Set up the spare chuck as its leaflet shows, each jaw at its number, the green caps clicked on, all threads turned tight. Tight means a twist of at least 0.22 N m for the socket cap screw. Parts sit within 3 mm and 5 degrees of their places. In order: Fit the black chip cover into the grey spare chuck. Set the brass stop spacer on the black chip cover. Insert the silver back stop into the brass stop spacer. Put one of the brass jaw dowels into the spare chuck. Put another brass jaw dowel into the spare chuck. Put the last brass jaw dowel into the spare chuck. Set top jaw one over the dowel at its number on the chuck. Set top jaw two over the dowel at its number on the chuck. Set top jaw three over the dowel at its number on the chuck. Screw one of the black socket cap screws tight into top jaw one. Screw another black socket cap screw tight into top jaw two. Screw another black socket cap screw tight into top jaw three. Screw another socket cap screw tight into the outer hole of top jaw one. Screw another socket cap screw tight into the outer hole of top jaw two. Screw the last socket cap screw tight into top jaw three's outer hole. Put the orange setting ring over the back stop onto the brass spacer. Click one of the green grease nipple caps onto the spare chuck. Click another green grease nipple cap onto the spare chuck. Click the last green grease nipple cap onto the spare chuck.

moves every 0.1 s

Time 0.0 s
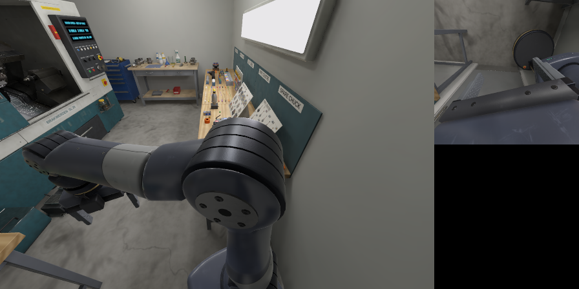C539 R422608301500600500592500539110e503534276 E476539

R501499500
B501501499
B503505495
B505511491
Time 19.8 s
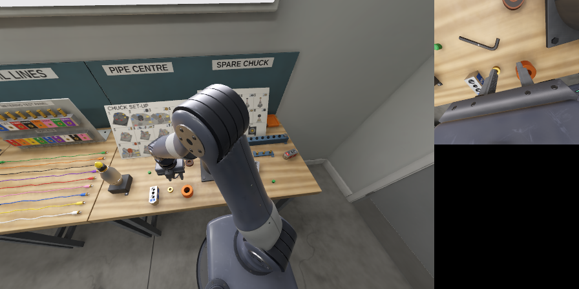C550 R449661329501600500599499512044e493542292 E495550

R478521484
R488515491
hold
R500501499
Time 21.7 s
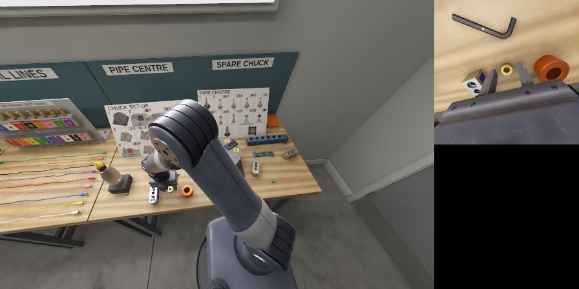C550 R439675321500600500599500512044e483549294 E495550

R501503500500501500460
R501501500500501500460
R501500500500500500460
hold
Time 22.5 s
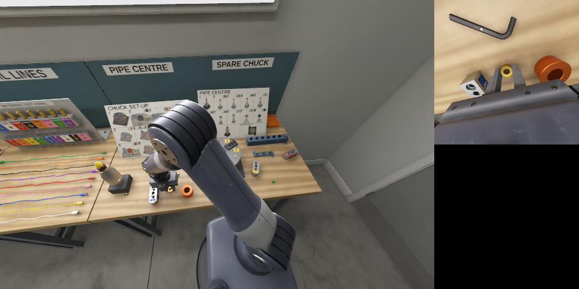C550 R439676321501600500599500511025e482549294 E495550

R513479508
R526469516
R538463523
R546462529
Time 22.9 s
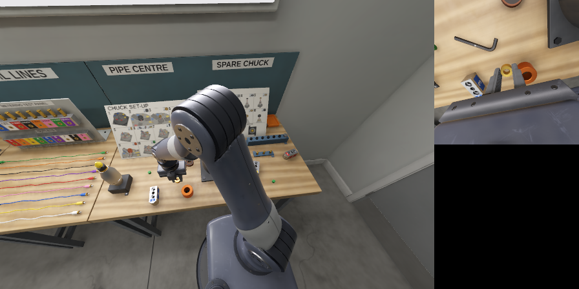C550 R452662330500600500599500511025e494542293 E495550

R550465532
R551470533
R553473535
R554478536
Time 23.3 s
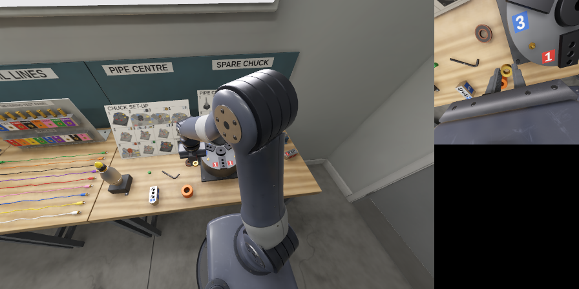C550 R474649345500600500599500511025e510535293 E495550

R555483537
R555490537501500500500
R553496536
R542504529
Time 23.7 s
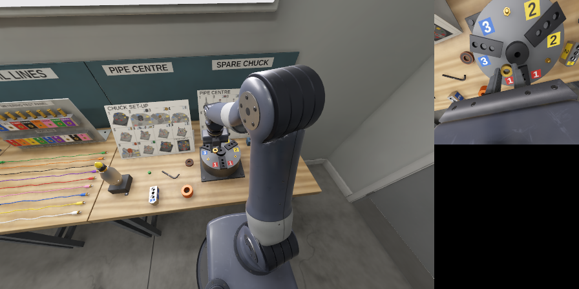C550 R497646360499600500599501511025e519535296 E495550

R527509520
R514507511
R505502503
R501500499
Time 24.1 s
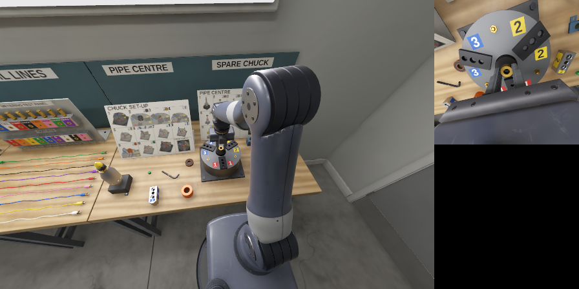C550 R502648364500600500599500511025e521536300 E495550

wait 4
R500500499
hold
hold
hold
R500501500
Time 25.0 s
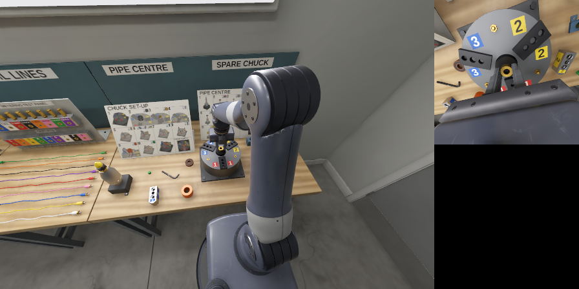C550 R502649364500600500599500511025e521536300 E495550

R500504500
R500504500
R501503499
R501501499
hold
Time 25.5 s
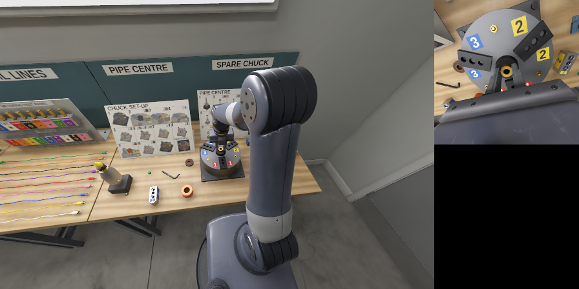C550 R501650364500600501599500511025e521537301 E495550

hold
R501501499499500500511
hold
R501500500500500500500
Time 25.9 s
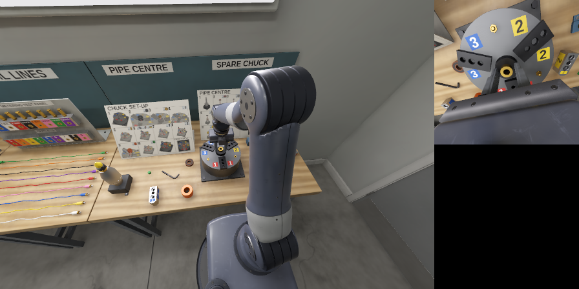C550 R502650364500600500599500511036e521537302 E495550

hold
R501495499
R502487500
R511483503500502500500
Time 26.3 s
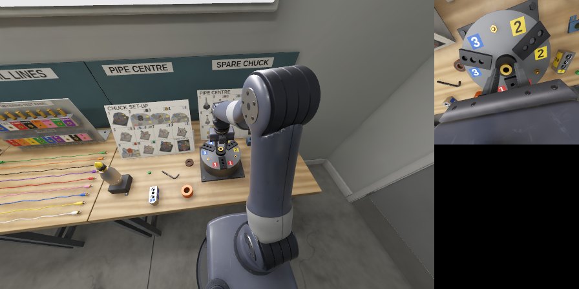C550 R502647364500600500599500511036e521536301 E495550

R525484509500506500500
R539488515500510500500
R550493519500514500500
R558496521500517500500
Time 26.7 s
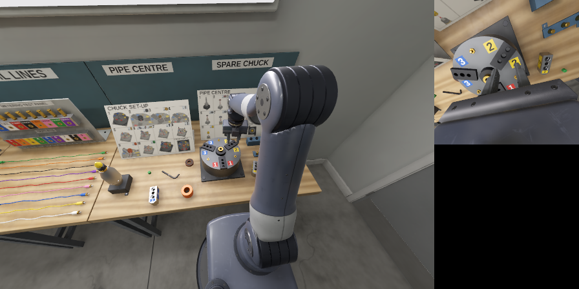C550 R521643371500600500600500493036e527536301 E495550

R560498521500518500500
R558500522501517500500
R559503523500517499500
R558505522500517499500
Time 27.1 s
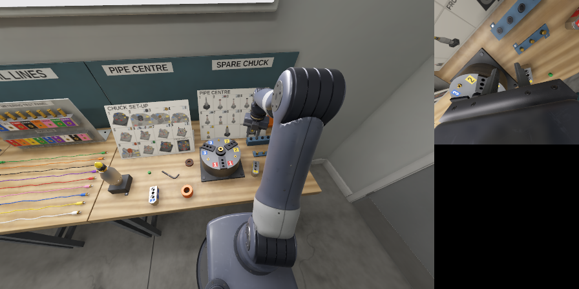C550 R546643381500600499595500468036e536540308 E495550

R559506522500518499500
R559507522500518499500
R558509522501517500500
R558511522501517500500
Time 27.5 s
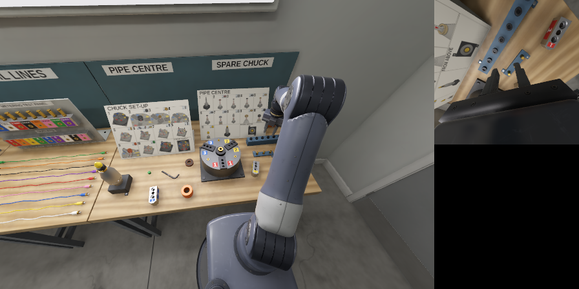C550 R571647391499600500583501444036e548548318 E495550

R557512521500517499500
R556514521500517499500
R555516520501517499500
R546516517501515499500
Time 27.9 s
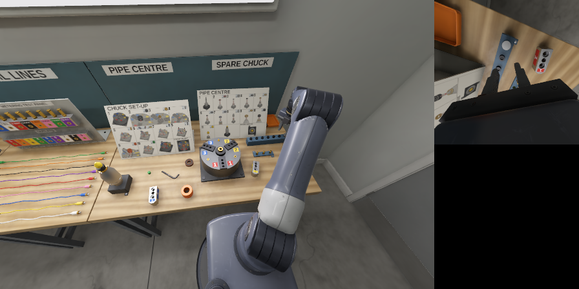C550 R595654400500600500566500425036e561561327 E495550

R532515512500511500500
R517511506500506500500
R506505502
R501500500501501499500
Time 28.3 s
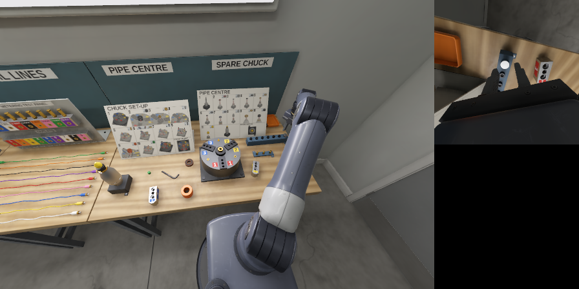C550 R602658403500600500560500420036e566569332 E495550

hold
hold
R499508501
R499517503
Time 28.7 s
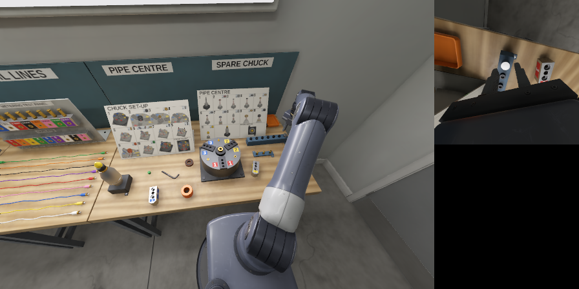C550 R602660403500600500559500419036e566570332 E495550

R499519502
R499514500
R499508499
R500503499500500500464
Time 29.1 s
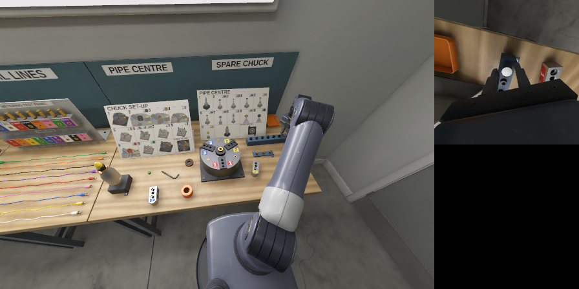C550 R602666404500600500559500420036e567573334 E495550

R500500499
R500500499
hold
hold
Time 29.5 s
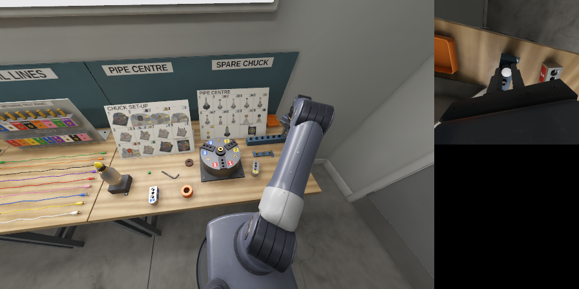C550 R602666404500600500559500419021e567574334 E495550

hold
R500498499
R500489499
R499479499
R495472497
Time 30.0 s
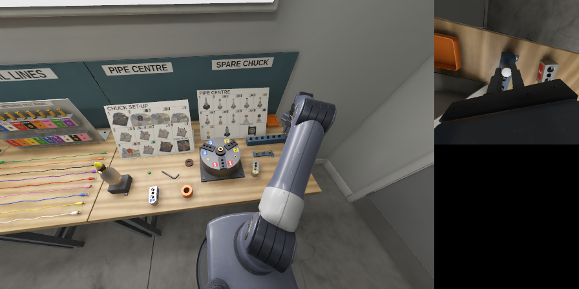C550 R602661404500600500559500419021e567572333 E495550

R488471495
R471473489
R454477482
R443479477
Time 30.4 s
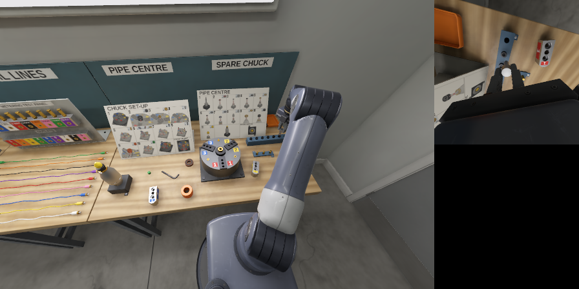C550 R587650398501600500559500420021e559560327 E495550

R440483475
R438486475
R439487475
R438487474
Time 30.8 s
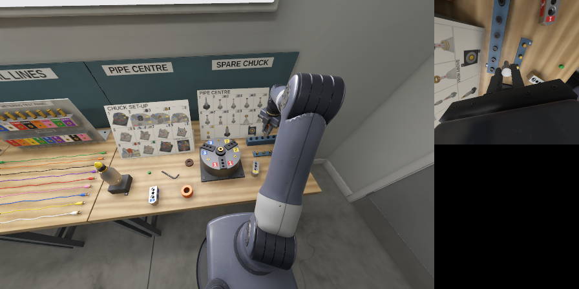C550 R560644388501600500559500420021e545546316 E495550

R439488474
R438489474
R439490475
R438490474
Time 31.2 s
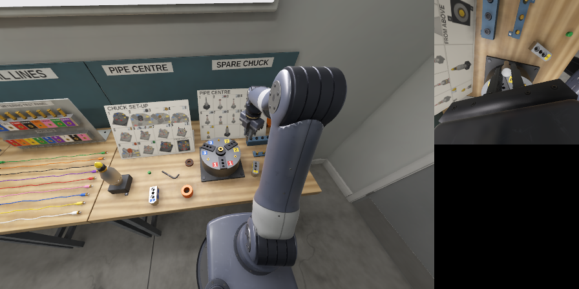C550 R533639377501600500559500419021e534538305 E495550

R438491474
R439492474
R441495475
R454499480
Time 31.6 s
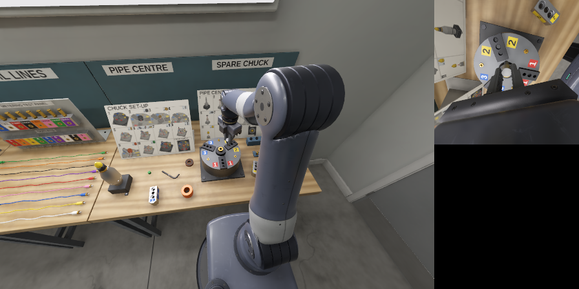C550 R508637366501600500559500420021e525534296 E495550

R468502487
R485502494
R495501498
hold
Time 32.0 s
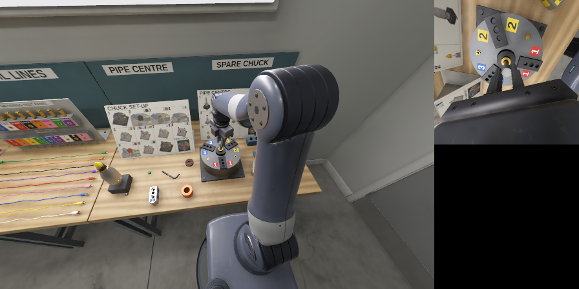C550 R501638364500600500559500419021e523534295 E495550

hold
R501501500
R501503501
R501503500
R501503500
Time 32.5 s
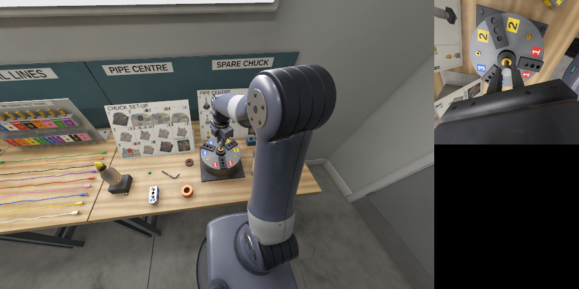C550 R501639364500600500559500420021e522534296 E495550

R501503500
R501504500
hold
hold
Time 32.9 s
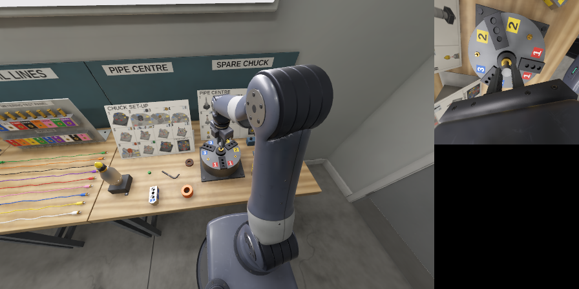C550 R502641364500600500559500420021e522535297 E495550

hold
R500505499
R500510499
R501508499
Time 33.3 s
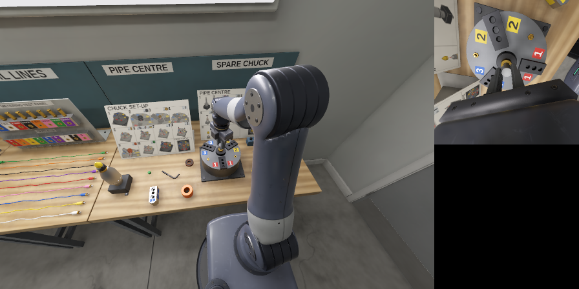C550 R501643364500600500559500419021e522535298 E495550

hold
hold
hold
R501505500
R501510500
